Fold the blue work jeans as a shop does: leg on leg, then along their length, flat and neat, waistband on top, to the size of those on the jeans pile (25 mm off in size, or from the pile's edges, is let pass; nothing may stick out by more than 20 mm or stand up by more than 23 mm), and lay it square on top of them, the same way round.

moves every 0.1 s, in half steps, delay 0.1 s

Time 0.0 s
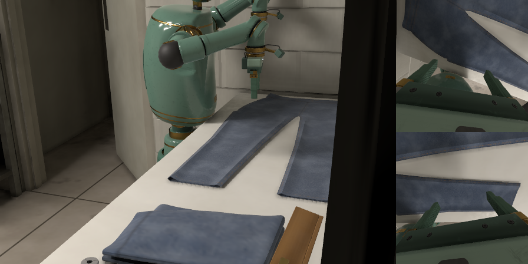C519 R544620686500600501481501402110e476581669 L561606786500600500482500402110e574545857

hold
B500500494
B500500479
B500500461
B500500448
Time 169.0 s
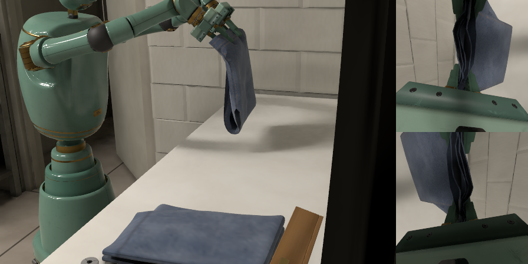C519 R525579697576564490563423492015e418567682 L534580720561565454448576539015e469571806

B500498500
B502495500
B503492500
B505488500
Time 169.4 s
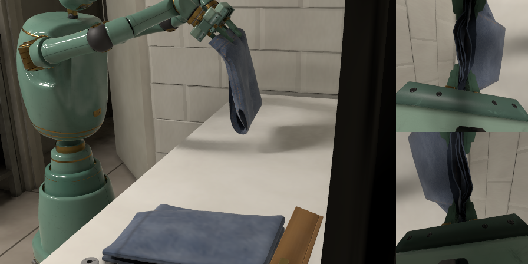C519 R524578696576564490563423492015e418567681 L534580719561565454449576539015e469571805

B506484500
R497496499 B507481500
B509477500
B510473501
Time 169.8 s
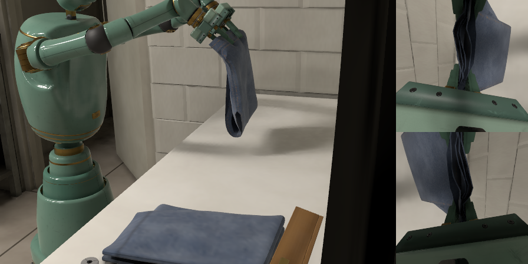C519 R524579688576564490563423492015e417567674 L534580712561565454449576539015e469571798

L497496499 B511470501
B513467500
B514464500
B515461501
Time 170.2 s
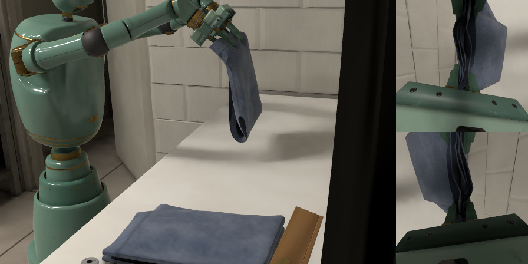C519 R524578673576564490563423492015e417567657 L534580696561565454448576539015e469571781

B516459501
B517456500
B517453500
B518452501
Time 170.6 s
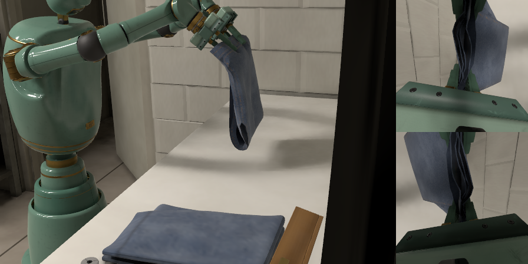C519 R524578656576564491563423492015e417567643 L533580679561565454448576539015e468571767

B519450501
B520448500
B520447500
B521446501
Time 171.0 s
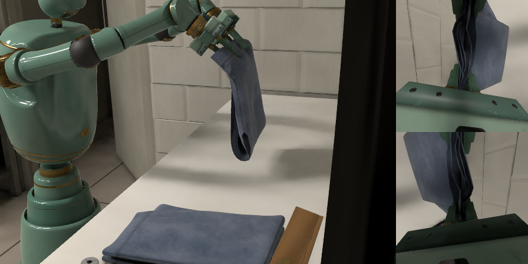C519 R524579630576564491563423492015e417567614 L533580653561565454448576539015e468571738

B521445501
B522443501
B522443500
B521444500
